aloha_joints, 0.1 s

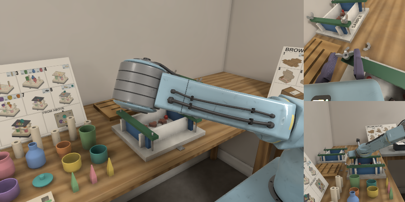R joints -56 74 -66 105 -36 20 -69, 641 -24 904, 47 -82 -34, -87 -50 1, 41. Torso joints 498. Camera -42 525 1251, 75 -53 -39, -58 -82 -1
[-0.971, 1.289, -1.152, 1.829, -0.630, 0.347, -1.198, 0.56, 0.498]

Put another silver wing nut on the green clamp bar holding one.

[-0.970, 1.297, -1.150, 1.827, -0.627, 0.344, -1.191, 0.43, 0.498]
